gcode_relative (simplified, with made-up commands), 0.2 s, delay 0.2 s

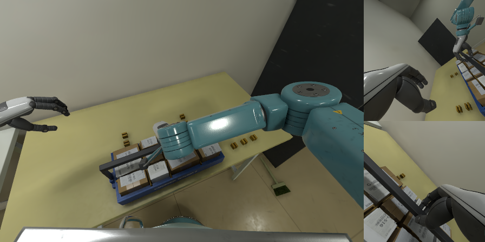R 387 66 145, 5 -4 -100, 91 42 3, 15, tips 16 31 124, 23 61 125, 4 61 127. L 397 381 262, 35 -36 -87, -61 61 -50, 44, tips 15 -17 125, 21 -76 126, 4 -77 126. Base. Head 1 52. Camera 125 1 611, 62 1 -79, 2 -100 0

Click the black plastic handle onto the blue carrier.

T1 G91 G1 X0.0 Y0.0 Z0.0 A0.0 B0.0 C0.0 S27.0
T1 M100 (thumb) 0.1 -5.1 0.0
T1 M100 (index) -0.4 5.2 0.0
T1 M100 (middle) 0.1 7.1 -0.9
T2 G91 G1 X0.0 Y0.0 Z0.0 A0.0 B0.0 C0.0 S44.5
